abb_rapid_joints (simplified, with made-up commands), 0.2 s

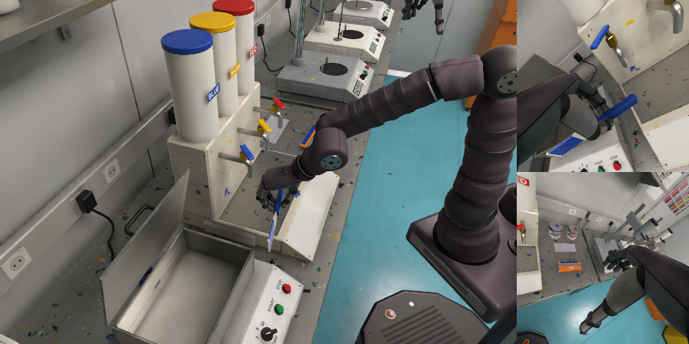R joints -64 22 -9 68 -38 84 51, 485 70 1455, 0 0 -100, 100 0 0, 114, tips 15 -24 137, 21 109 141, 4 109 141, -13 110 136, -28 111 118. L joints -81 18 -135 122 14 15 -16, 314 601 1106, 3 3 -100, -65 -76 -4, 10, tips 15 -29 139, 19 -54 140, 5 -53 140, -13 -52 135, -27 -51 121. Torso joints 589. Camera -318 940 1839, 69 -31 -66, -41 -91 0
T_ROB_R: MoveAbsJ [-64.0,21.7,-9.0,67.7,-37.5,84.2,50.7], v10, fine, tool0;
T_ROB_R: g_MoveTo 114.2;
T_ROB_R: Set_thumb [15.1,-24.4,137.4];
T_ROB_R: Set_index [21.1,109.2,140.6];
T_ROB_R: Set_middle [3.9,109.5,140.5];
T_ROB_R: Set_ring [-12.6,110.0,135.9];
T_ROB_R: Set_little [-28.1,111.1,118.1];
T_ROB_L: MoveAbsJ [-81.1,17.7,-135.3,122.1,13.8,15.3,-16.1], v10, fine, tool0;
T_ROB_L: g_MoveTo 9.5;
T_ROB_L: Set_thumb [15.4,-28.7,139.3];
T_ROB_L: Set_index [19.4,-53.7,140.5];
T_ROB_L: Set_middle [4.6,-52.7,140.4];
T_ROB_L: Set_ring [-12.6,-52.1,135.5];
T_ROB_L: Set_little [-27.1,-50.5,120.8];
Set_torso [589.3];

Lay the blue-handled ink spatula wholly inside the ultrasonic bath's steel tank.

T_ROB_R: MoveAbsJ [-64.0,21.6,-9.1,67.8,-37.6,84.2,50.7], v10, fine, tool0;
T_ROB_L: MoveAbsJ [-80.5,14.8,-139.9,118.5,19.6,17.2,-27.1], v200, fine, tool0;
T_ROB_L: g_MoveTo 0.0;
T_ROB_L: Set_thumb [14.1,-62.7,124.8];
T_ROB_L: Set_index [18.8,-33.3,130.6];
T_ROB_L: Set_middle [4.8,-40.2,134.0];
T_ROB_L: Set_ring [-11.6,-49.6,134.3];
T_ROB_L: Set_little [-27.1,-51.3,120.8];
